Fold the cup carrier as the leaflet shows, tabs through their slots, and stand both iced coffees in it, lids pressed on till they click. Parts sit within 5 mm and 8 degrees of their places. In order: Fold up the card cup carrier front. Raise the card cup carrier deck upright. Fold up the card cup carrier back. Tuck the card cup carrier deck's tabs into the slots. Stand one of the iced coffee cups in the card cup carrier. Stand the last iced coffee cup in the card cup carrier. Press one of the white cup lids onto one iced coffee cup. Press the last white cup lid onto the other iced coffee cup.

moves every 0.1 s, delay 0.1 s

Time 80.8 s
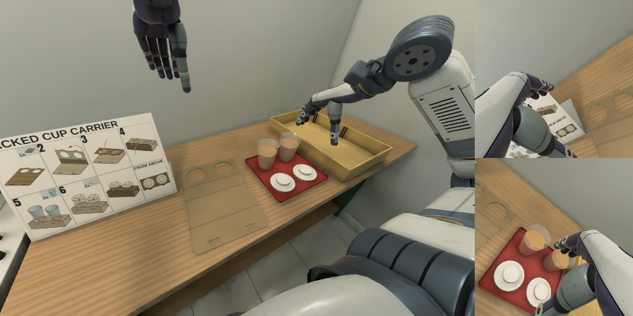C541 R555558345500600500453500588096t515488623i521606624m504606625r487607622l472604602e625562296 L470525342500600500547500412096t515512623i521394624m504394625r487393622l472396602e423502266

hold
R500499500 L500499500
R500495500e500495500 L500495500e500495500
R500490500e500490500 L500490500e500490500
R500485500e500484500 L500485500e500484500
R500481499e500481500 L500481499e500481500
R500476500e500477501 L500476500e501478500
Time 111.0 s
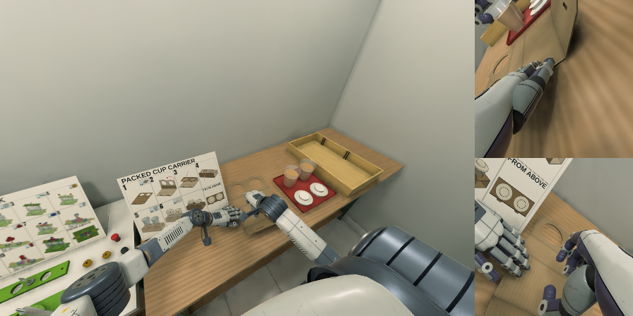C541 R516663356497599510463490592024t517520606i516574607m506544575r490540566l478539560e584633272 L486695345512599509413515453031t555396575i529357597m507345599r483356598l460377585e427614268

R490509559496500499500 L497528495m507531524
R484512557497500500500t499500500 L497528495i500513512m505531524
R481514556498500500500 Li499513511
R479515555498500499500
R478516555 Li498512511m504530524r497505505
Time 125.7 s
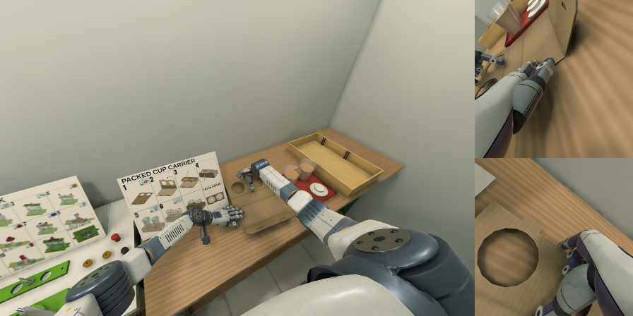C541 R517682403503600493463508592073t515488623i515608623m506544574r490540566l479539559e565621315 L486695345512599509412515456031t555396575i527356596m505344599r483355597l460377585e429614268

R504484495i500497501 Lr500503503
R506471490i500495502
R510464483500500500500i500494502
R512463476501500501500i500492503 Lr499503504
R515467469501500501500i500491503 Li498509510r499504504
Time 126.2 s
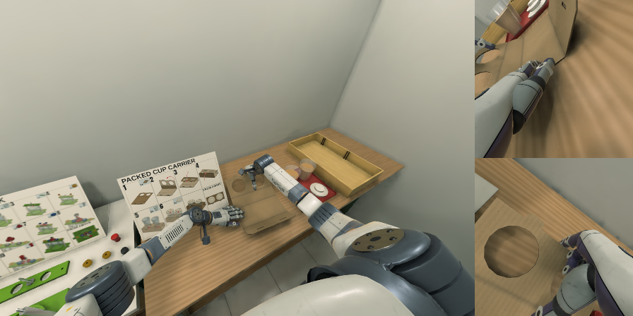C541 R520666396503600495463506593075t515488623i515612621m506544574r490540566l479539559e577620310 L486695345512599509412515456031t555396575i527356596m505344599r483355597l460377585e429614268

R517473464500499501500i500489504 Lr499503504
R519481459500499500500i500487505 Li498510511
R520489455499500500500i500484506 Li498511512m499531525r499504504
R521499453499500500500i501481507 Lr499504504
R522507452499500500500i501481506 Ll500502502
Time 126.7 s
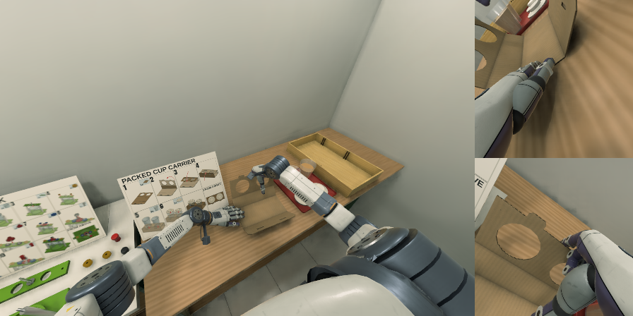C541 R528654376501600500463501593072t515488623i515606624m506543574r490540566l479539559e595618297 L486695345512599510411515456031t555396575i526356596m504345599r482355597l462376584e429614268

R522510454500500501500 Li499512511l498503502
R521514455502500502500 Li500512512r500504504l497502502
R519521458505500502500i500492502 Li500511511r501503504l497502502
R518527461507500503500
R515531467510500505500m500501501 Li501511510m502531524
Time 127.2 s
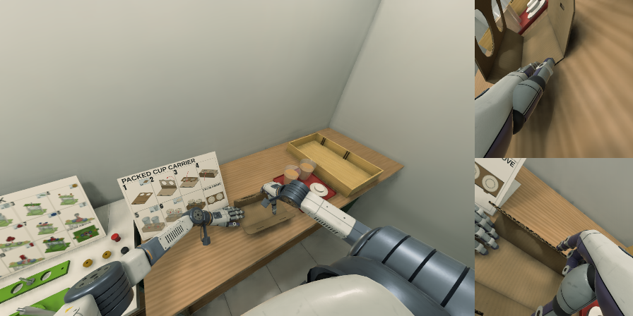C541 R537659353497600509463491592071t515488623i515603624m506543574r490540566l479539559e609616271 L486695345512599511411515456031t555396575i524356596m502345600r481355598l468375583e428614268

R514534473512500506500i501492502 Li502511510m503531524r502503503l491504503
R511534480512500505500i501493502 Li503511510m504530524r503502502l490504503
R509530486510500504500 Li504511510m505530524r503502502l489504503
R505521493507500503500i500493501 Li504511511l487503503
Lm505530523l487504504
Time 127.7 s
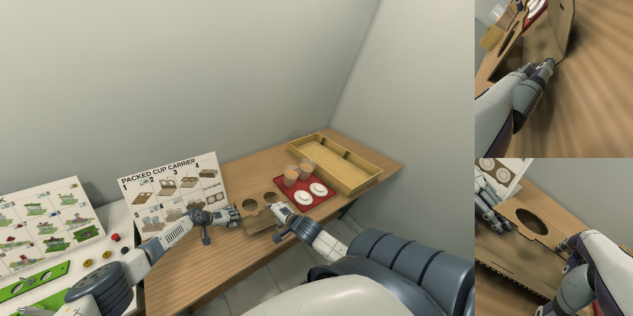C541 R541671343489595528465470588069t515488623i516600625m506544575r490540566l479539559e606618245 L486695345511599511411515456030t555396575i525357597m503345600r482356598l465376584e428614268

Ri500495501 Li504511511r502502502
Ri499507499 Lm503530524l498501501
Ri499510498 Lm502530524l504498499
Ri500508498 Lm501529524r499503504l505498498
Li500512512m500529524r498503504
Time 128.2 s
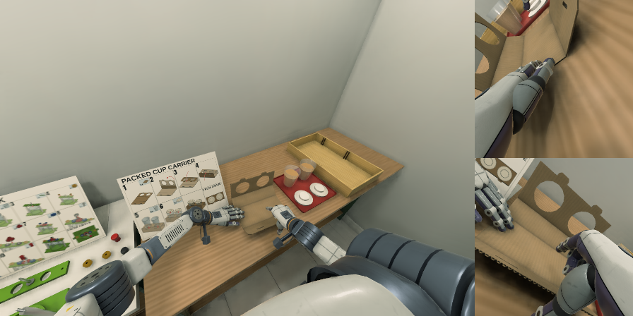C541 R541672342489595529465469588072t515487623i515604624m506544575r490540566l479539559e605618244 L486695345512599509412515455031t555396575i529356596m506344599r485354597l458378586e429614268

Li499512512
R501501504 Lr497503504
Lm500529524r497503503
Li499513512m499529524r496502503
R500503504 Li498513512r497504504
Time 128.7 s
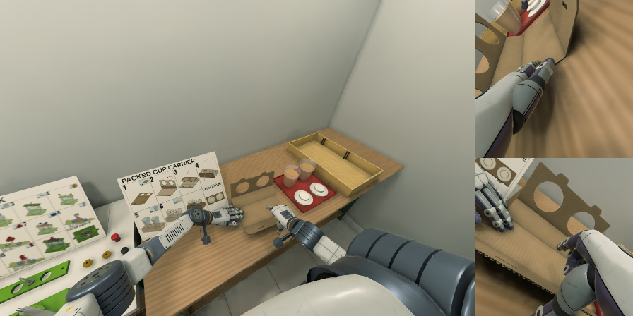C541 R542672342489595529465469588072t515488623i515605624m506544575r490540566l479539559e605618244 L486695345512599509412515455031t555396575i528356596m506344599r483354597l460378585e429614268

Lr497503503
hold
Li499513513
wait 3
Lr498504503
Li499514513m500528524
Lr498504504
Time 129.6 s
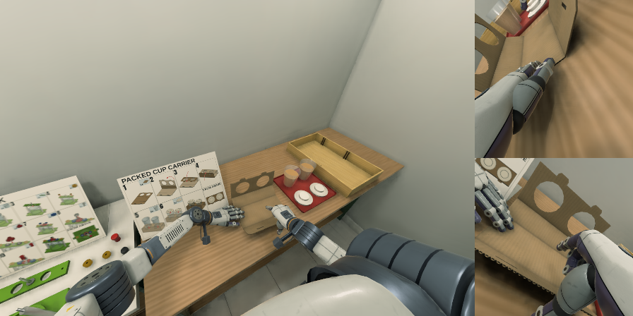C541 R541672342489595529465469588072t515488623i515605624m506544575r490540566l479539559e605618244 L486695345512599509412515456031t555396575i527356596m505344599r482355597l460378585e429614268

Lr499505505
Lm500529524
Li499514514r500505505
hold
Lm500529524
Li499514513r500505505
Li499513512r501505505
hold
Li499514513r501504505
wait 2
Li499515513
Lr501504505
hold
Li499515514m499529524
Li499516514
hold
Lr501504505
Li498516515
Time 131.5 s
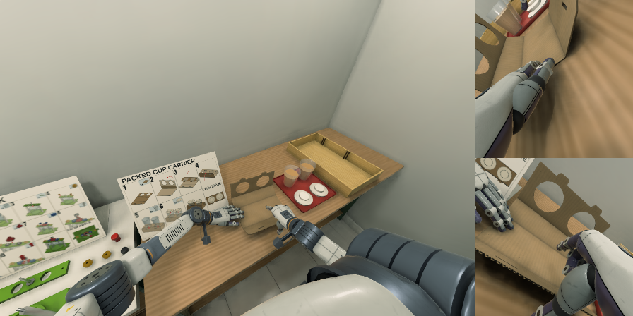C541 R541672342489595529465469588072t515488623i515605624m506544575r490540566l479539559e605618244 L486695345512599509412515455031t555396575i527357597m505345599r482355598l460378585e429614268

Lm499529524r501503504
hold
Li498515514
hold
Lr501504504
Lr501503503
hold
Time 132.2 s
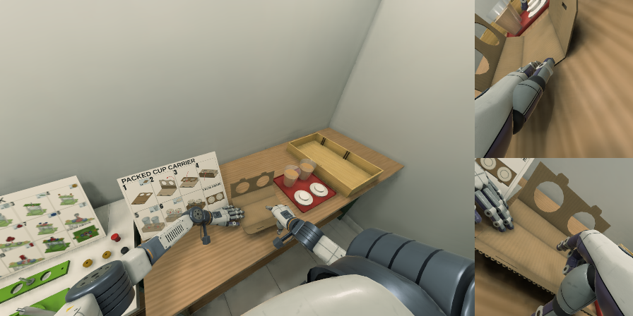C541 R541672342489595529465469588072t515488623i515605624m506544575r490540566l479539559e605618244 L486695345512599509412515456031t555396575i527356597m505345599r482355597l460378585e429614268

hold
Lm499530524r502504503
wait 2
Lr502505505
Lm498529524r501504504
hold
Lr501504504
hold
Lr501503504
hold
Lr501504505
hold
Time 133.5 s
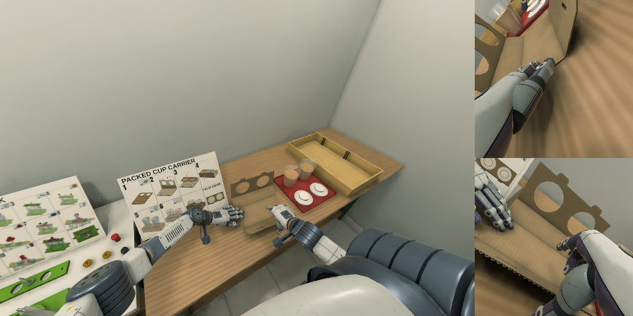C541 R541672342489595529465469588072t515488623i515605624m506544575r490540566l479539559e605618244 L486695345512599509412515456031t555396575i526357597m504345600r482355598l460378585e429614268

Lm499530524
Lr501504505
hold
Lr501503504
hold
Li499515514
Lr501502503
Lr501503504
Lr501504505
Lm499529524r501507507
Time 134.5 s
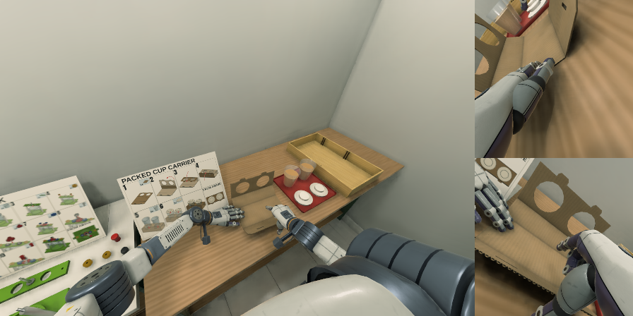C541 R541672342489595529465469588072t515488623i515605624m506544575r490540566l479539559e605618244 L486695345512599509412515456031t555396575i527357597m504345600r482355598l460378585e429614268

hold
Lr501506506
Lr501503502
Li499515513r501502502
hold
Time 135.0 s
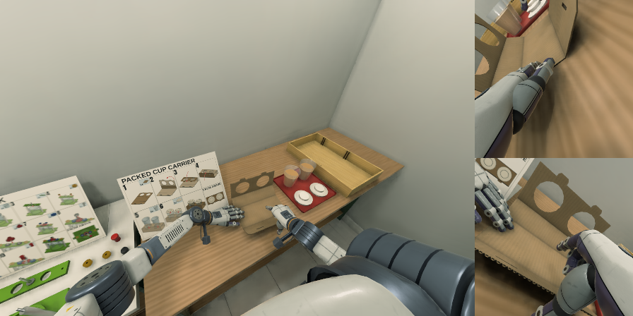C541 R541672342489595529465469588072t515488623i515605624m506544575r490540566l479539559e605618244 L486695345512599509412515456031t555396575i527357597m504345600r483355597l460378585e429614268

Lr501503503
Lr501503503
hold
Lm499530524
hold
Lr501503504
hold
Li499514513
hold
Lr500503503
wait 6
R500495506497500499500
R498486510494500498500
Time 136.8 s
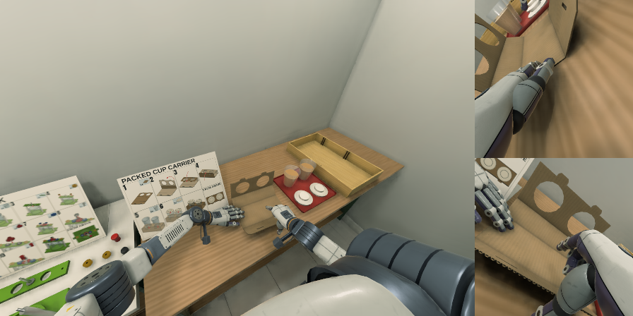C541 R541671342489595528465470589072t515488623i515605624m506544575r490540566l479539559e606617245 L486695345512599509412515456031t555396575i527357597m504345600r482355597l460378585e429614268

R495472517490500496500
R492464523487500495500 Lm500531524
R489459532486499495500
R486462539487499495500m500499500
R485465544489500496500 Li500514513
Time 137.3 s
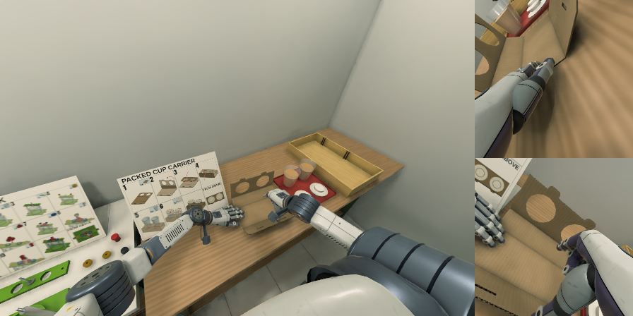C541 R537653352496599509462490592072t515488623i515605624m506544575r490540566l479539559e611613272 L486695345512599509412515456031t555396575i527357597m504345600r482355597l460378585e428614268

R483469548491500496500 Lm500530524
R482478551494500498500
R481487554496500499500 Lm499530524
R482501551
R484513544
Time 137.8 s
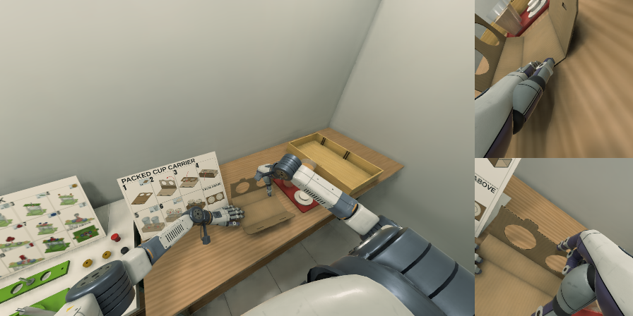C541 R528643375500600499463500593072t515488623i515605624m506543575r490540566l479539559e599613300 L486695345512599509412515456031t555396575i527357597m505345600r483355597l460378585e429614268

R490528527
R497537512501500500500 Lm499529524
R503537498 Li499513513
R507529489
R510515480
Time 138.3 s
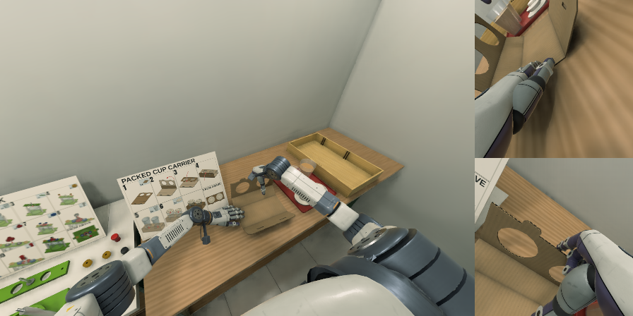C541 R527656378500600500462500593072t515488623i515606624m506543575r490540566l479539559e595617299 L486695345512599509412515456031t555396575i527356596m505344599r483355597l460378585e429614268

R514504471 Li499513513r500504504
R516500465500500500500
R517501463501500501500 Li499513513m499530525r500504505
R517507464502500502500 Li499512512l500501501
R517514465504500502500 Lm499530524l499501501
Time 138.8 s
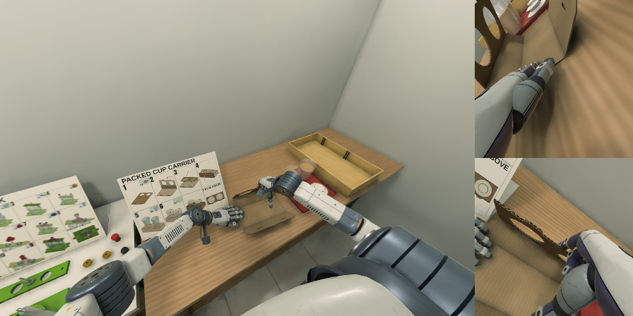C541 R534656360499600503463497593073t515488623i515607623m506543575r490540566l479539559e608614283 L486695345512599509412515456031t555396575i526356597m504345599r482355597l462376584e428614268

R515521468506500503500 Lm500531524
R513525473508500504500i499497501 Ll497501502
R510523481507500503500i499496501 Li500512512
R507518489505500502500i500495502 Lr501503503l496502502
R503511498503500501500 Lm501530524l495502502
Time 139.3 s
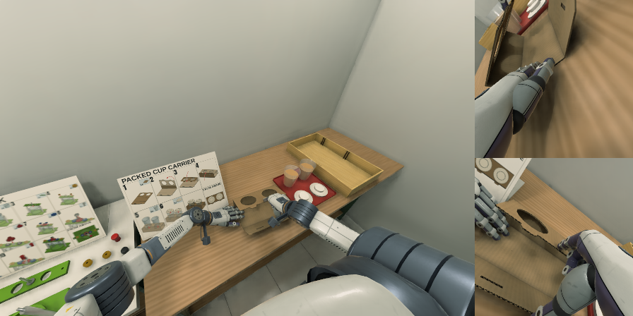C541 R539665347494599515463483591073t515488623i515608623m506543575r490540566l479539559e612614261 L486695346512599510412515456031t555396575i526356597m503345600r482355598l463376584e428614269

Li501512512
Ri500495502 Ll494501501
Ri500495502 Ll494502501
Li502513512r502503503l493502501
Lm502529524l492502501
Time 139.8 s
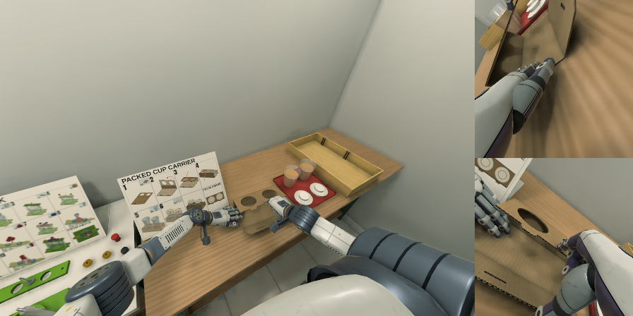C541 R540665346493598517463482591072t515488623i515606624m506543575r490540566l479539559e611614259 L486695345512599510411515456031t555396575i526356597m503345600r482355598l463376584e428614268

Li502513511
Ll492503502
Li502514512r502503504l491503501
Ri501497501
Lm503530524l492503502
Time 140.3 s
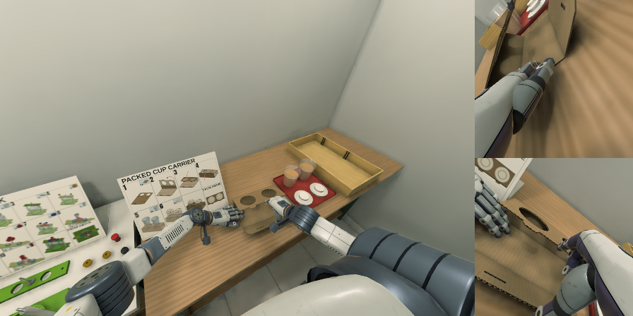C541 R540665346493598517463482591071t515488623i515605624m506543575r490540566l479539559e611614259 L486695345512599510411515456031t555396575i526357597m503345600r482355598l461377584e428614268

Li502513512r502503503l492503501
Li503513512l492503502
Ll492504503
Ll491502501
Li503513513r502502503l491504503
hold
Ri500497501 Li503514513m503529524
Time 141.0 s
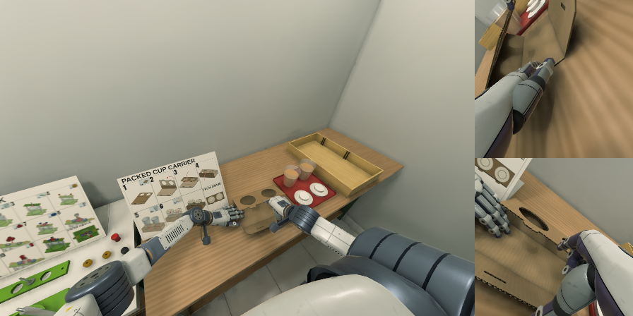C541 R540666346493598517463482591072t515488623i515605624m506543575r490540566l479539559e611614259 L486695345512599510411515456031t555396575i526357597m504345600r482355598l461377585e428614268

Ri500501500 Lr501501502l496502501
Lm501530524l504498499
Ri500502499 Li500514513r499503503l506497498
Ll506498499
Li499514513m500530524r498502502
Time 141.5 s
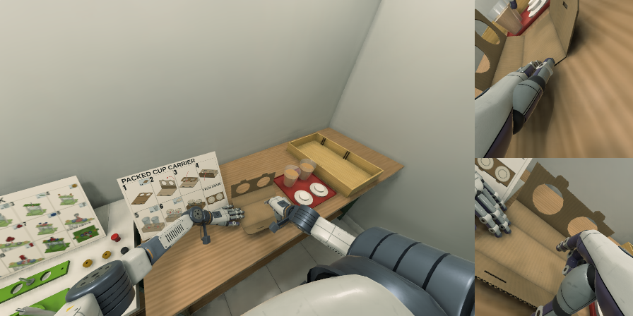C541 R540666346494598517463482591070t515488623i516603625m506543575r490540566l479539559e611614259 L486695346512599509412515455031t555396575i529357597m506345600r484355598l458378586e429613268

Lm499530524r498502502
Li498514513r498502501
Lm499530524r498502501
Lr497502501
Lm499530524r498502500
Lr498501500
Li499514513r498501499
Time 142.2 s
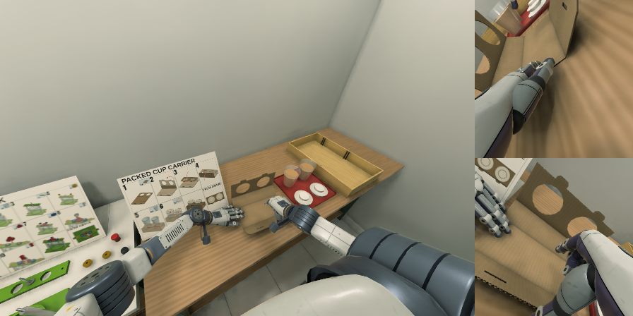C541 R540666346493598517463482591069t515487623i516601625m506543575r490540566l479539559e611614259 L486695345512599509412515455031t555396575i527357597m505345600r483355597l460377585e429614268

Lr498502500
Lr499501499
Li499514513r499498497
Lr500497497
Lr501499501
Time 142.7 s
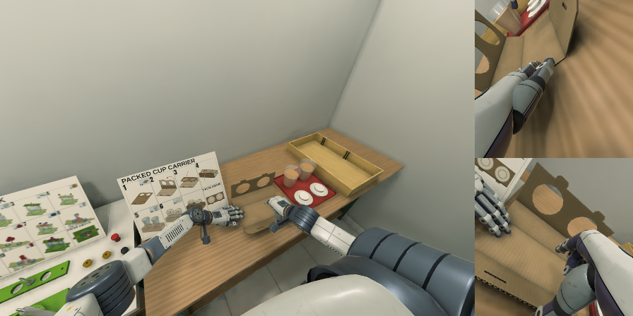C541 R540666346494598517463482591069t515487623i516601625m506543575r490540566l479539559e611614259 L486695345512599509412515455031t555396575i527357597m505345599r481355594l460377585e429614268

Lr502502504
Lm499531524r501501503
Li498514513r501501502
hold
Lm499530524
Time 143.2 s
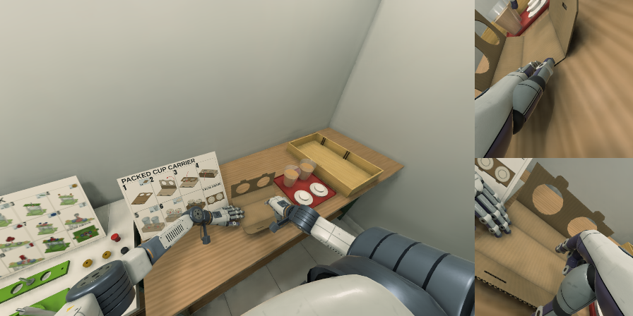C541 R540666346494598517463482591069t515487623i516601625m506543575r490540566l479539559e611614259 L486695345512599509412515456031t555396575i527356596m504345599r482355596l460377585e429614268

hold
Lr501502502
hold
Lm499529524
hold
Lr501502502
Lr501502503
hold
hold
Li499514514
Lr501502502
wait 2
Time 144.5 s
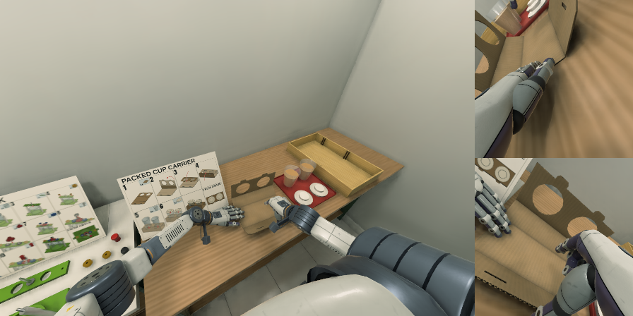C541 R540666346494598517463482591069t515487623i516601625m506543575r490540566l479539559e611614259 L486695345512599509412515456031t555396575i527356596m504344599r482354596l460377585e429614268

Lr501503504
hold
Li499515514r501504504
Lr501502502
Li499515513r501503503
Lr501504504
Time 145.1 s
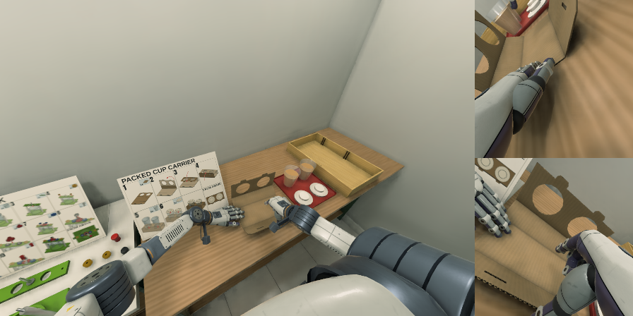C541 R540666346494598517463482591069t515487623i516601625m506543575r490540566l479539559e611614259 L486695345512599509412515456031t555396575i527356596m504344599r482354597l460377585e429614268

hold
hold
Lm500530524
Li499515514r501504505
hold
Lm500529524
hold
hold
Lr501504504
Lm499529524
hold
hold
Lr501504505
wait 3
Lr501504504
hold
hold
Lm499528524r501504505
hold
Lr501505505
